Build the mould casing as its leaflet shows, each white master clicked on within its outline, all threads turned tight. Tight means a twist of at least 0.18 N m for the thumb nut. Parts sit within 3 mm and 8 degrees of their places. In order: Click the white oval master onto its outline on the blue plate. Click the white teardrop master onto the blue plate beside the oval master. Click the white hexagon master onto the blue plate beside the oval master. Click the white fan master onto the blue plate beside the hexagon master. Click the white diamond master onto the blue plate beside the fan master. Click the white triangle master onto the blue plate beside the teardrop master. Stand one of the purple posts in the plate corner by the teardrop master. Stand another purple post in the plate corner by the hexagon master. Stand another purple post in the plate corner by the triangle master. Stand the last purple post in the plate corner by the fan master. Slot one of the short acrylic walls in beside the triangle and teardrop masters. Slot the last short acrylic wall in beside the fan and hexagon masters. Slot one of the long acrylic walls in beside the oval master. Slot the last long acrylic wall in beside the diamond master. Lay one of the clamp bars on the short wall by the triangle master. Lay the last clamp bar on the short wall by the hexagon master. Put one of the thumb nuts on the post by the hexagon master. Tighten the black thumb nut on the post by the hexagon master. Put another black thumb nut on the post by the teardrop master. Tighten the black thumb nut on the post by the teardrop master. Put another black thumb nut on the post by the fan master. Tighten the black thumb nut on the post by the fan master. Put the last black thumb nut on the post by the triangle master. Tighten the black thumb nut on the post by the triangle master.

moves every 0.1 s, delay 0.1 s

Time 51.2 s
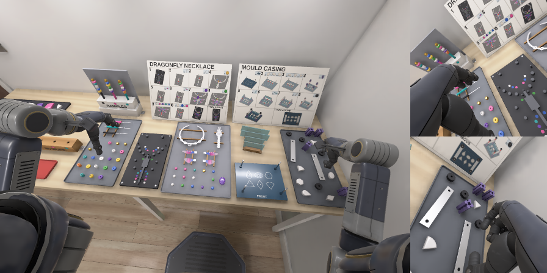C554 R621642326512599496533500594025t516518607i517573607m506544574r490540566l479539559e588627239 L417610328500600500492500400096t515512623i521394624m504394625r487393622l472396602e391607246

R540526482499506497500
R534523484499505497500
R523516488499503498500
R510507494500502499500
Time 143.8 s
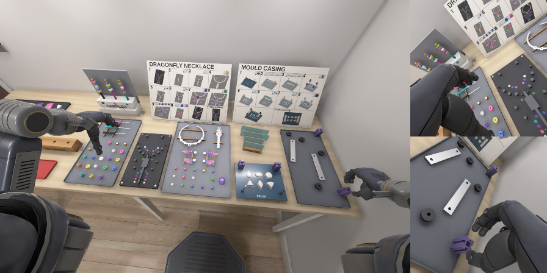C554 R638649301515599499509500600031t515524624i523570626m506570626r490541566l478540559e626543221 L417610328500600499492499400096t515512623i521394624m504394625r487393622l472396602e390607246

hold
hold
hold
R499500500
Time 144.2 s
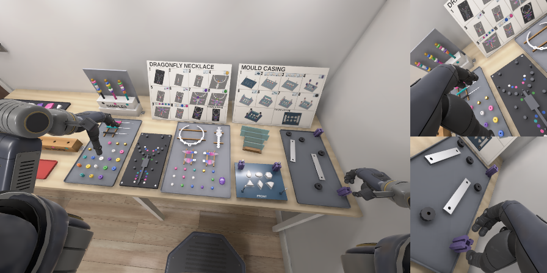C554 R638649301515599499509500600031t515524624i523570626m506570626r490541566l478540559e626542221 L417610328500600500492500400096t515512623i521394624m504394625r487393622l472396602e391607246

hold
R499500499
hold
hold
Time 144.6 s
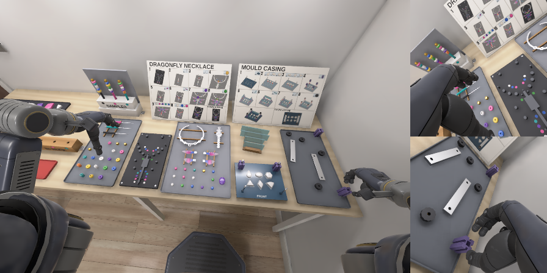C554 R638649301515599499509500600031t515524624i523570626m506570626r490541566l478540559e626543221 L417610328500600499492499400096t515512623i521394624m504394625r487393622l472396602e391607246

hold
R500508499500501500500
R500516498500502500500
R500517498
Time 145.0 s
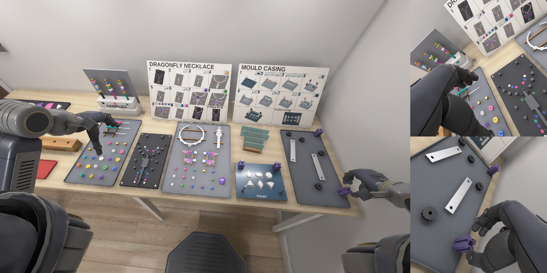C554 R638652301515599498510500599031t515524624i523570626m506570626r490541566l478540559e626546219 L417610328500600499492499400096t515512623i521394624m504394625r487393622l472396602e391607246

R500513498
hold
R500501500
hold
